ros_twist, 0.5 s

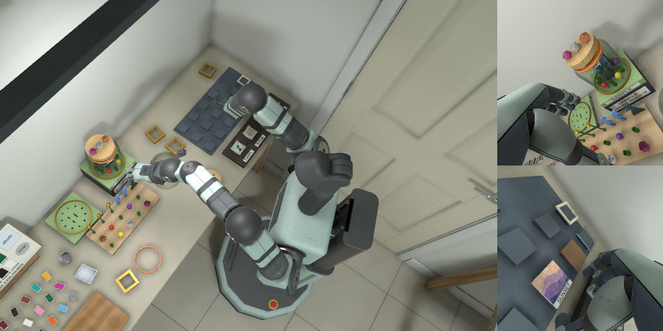R 357 -446 45, -1 0 -100, -30 -95 1, 36, tips 13 6 94, 12 73 95, 5 36 62, -8 33 55. L 562 37 266, 0 0 -100, -100 0 0, 81, tips 13 10 103, 18 -89 104, 3 -89 105, -11 -90 102. Base. Camera 278 449 1526, -1 -41 -91, -95 -28 14

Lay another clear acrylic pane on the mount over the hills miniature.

right_twist: {linear: {x: 0.222, y: 0.018, z: -0.002}, angular: {x: 0.00, y: 0.00, z: 0.00}}
right_gripper: {position: 0.036}
right_thumb: {thumb_x: 0.000, thumb_y: 0.000, thumb_z: 0.000}
right_index: {index_x: 0.000, index_y: 0.000, index_z: 0.000}
right_middle: {middle_x: 0.000, middle_y: 0.000, middle_z: 0.000}
right_ring: {ring_x: 0.000, ring_y: 0.000, ring_z: 0.000}
left_twist: {linear: {x: 0.000, y: 0.000, z: 0.000}, angular: {x: 0.00, y: 0.00, z: 0.00}}
left_gripper: {position: 0.081}
left_thumb: {thumb_x: 0.000, thumb_y: 0.000, thumb_z: 0.000}
left_index: {index_x: 0.000, index_y: 0.000, index_z: 0.000}
left_middle: {middle_x: 0.000, middle_y: 0.000, middle_z: 0.000}
left_ring: {ring_x: 0.000, ring_y: 0.000, ring_z: 0.000}
cmd_vel: {linear: {x: 0.000, y: 0.000}, angular: {z: 0.000}}
